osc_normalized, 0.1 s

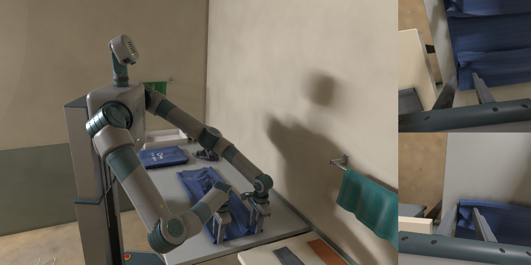R 499 -151 25, -3 6 -100, -39 92 7, 43. L 680 -71 24, -3 7 -100, -39 92 7, 43. Base. Camera 455 -1100 900, -5 93 -36, 100 6 2

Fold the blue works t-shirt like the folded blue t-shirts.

[0.000, 0.000, 0.000, 0.000, 0.000, 0.000, 0.34, 0.000, 0.000, 0.000, 0.000, 0.000, 0.000, 0.33, 0.000, 0.000, 0.000]
